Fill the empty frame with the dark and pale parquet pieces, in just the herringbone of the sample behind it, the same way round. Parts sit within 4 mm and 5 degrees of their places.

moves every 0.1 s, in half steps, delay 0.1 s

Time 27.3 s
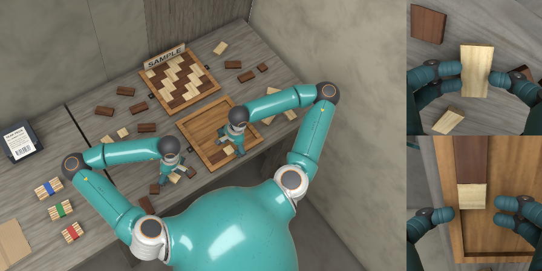C561 R548845430500600501439500579044t500469630i512530631m488530631e623778442 L491844399500600499444499417029t500524630i512479631m488479631e419797386

R570478554500486500500 L547484541500518500500t500494497i500505498m500505498
R573476556498488499500 L558492551500518500500e557494548
R570474557498488499500 L562498556502518501500e561482546
R570474557500486500500 L562500556502518501500e564470541
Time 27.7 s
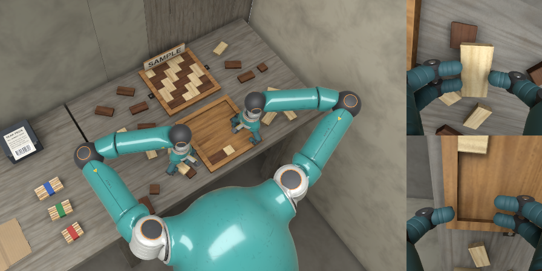C561 R563840441500600500431500573044t500469630i512530631m488530631e638777431 L501841409500600499434499425029t500524630i512479631m488479631e431795396

R570474557501486498500 L563500554500518500500e560476536
R572474555501486498500 L563502557501518498500
R567474552500486500500 L558506553501518498500
R557474545500488500500 L549510545500518500500
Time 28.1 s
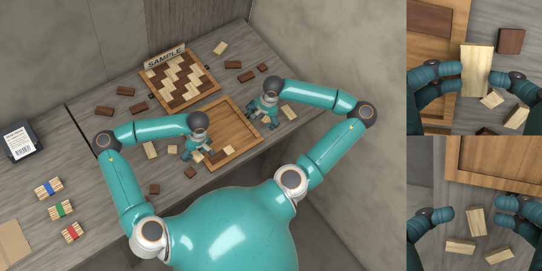C561 R578834454500600500424500565044t500469630i512530631m488530631e646776421 L515842421499600499424499435029t500524630i512479631m488479631e445792403

R543478536501488498500 L540512534500516500500
R529484524501490498500 L527512525503512499500
R517492514500494500500 L514508514503508499500
R507496504
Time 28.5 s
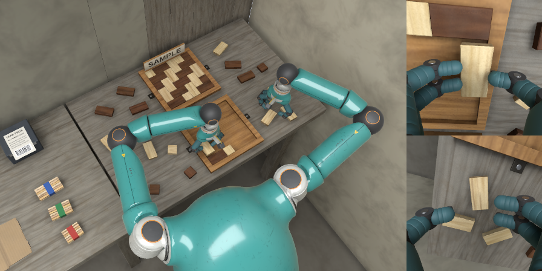C561 R587830461500600499419500559044t500469630i512530631m488530631e648775419 L522845428499600499417499444029t500524630i512479631m488479631e452793406

hold
hold
hold
L500510500
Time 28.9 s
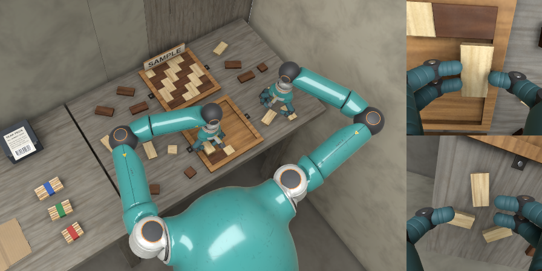C561 R587829461500600499419500559044t500469630i512530631m488530631e648775419 L522845428499600500417499444029t500524630i512479631m488479631e452793406

L497518501499500497500
L497524501
L498522499
L501516496
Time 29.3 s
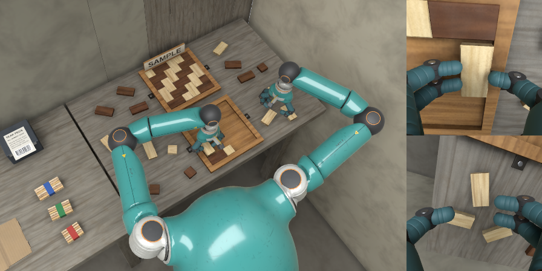C561 R587829461500600500419500559044t500469630i512530631m488530631e648775419 L522849428500600499417500444029t500524630i512479631m488479631e451796406

L500508493
L499502494
L498500496t500495498i500504499m500504499
Lt500498500i500501500m500501500
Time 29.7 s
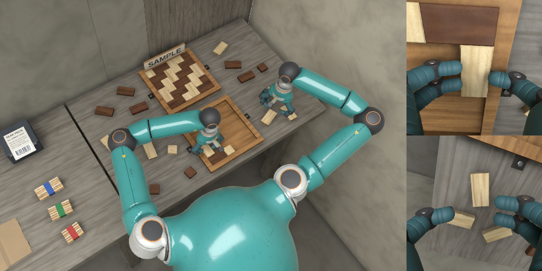C561 R587829461500600500419500559044t500469630i512530631m488530631e648775419 L522850427500600500417500444029t500524630i512479631m488479631e450797406

L500500500t500501500i500499500m500499500
Lt500503500i500498500m500498500
Lt500504500i500496500m500496500
Li500495500m500495500
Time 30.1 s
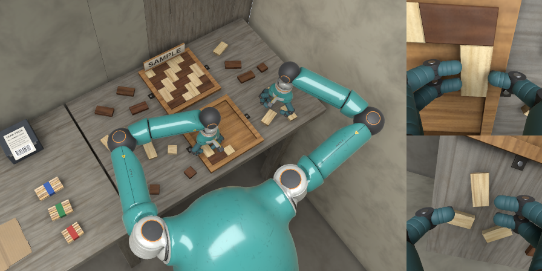C561 R587829461500600500419500559044t500469630i512530631m488530631e648775419 L522850427500600500417500444031t500526630i512478631m488478631e450797406

hold
hold
L496492495500496500500t500503500i500497500m500497500
L491482484500494500500i500497500m500497500
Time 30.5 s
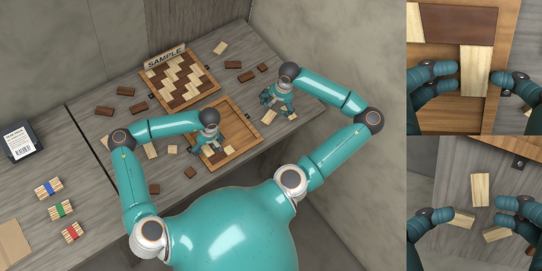C561 R587829461500600500419500559044t500469630i512530631m488530631e648775419 L522850427500600499417500444038t500528630i512473631m488473631e450797406

L475478462500490500500
L460480437499488502500
L448488420499486502500
L447496414500486500500
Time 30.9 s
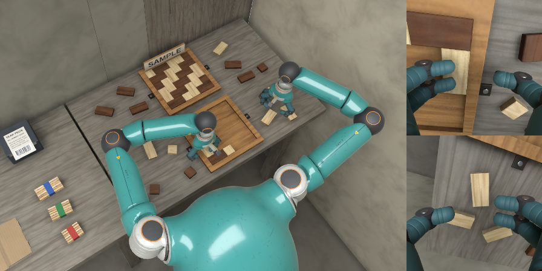C561 R587829461500600500419500559044t500469630i512530631m488530631e648775419 L514845414500600500423500436043t500531630i512471631m488471631e441795402

L456504430500488500500
L471506454499492502500
L487506477
hold
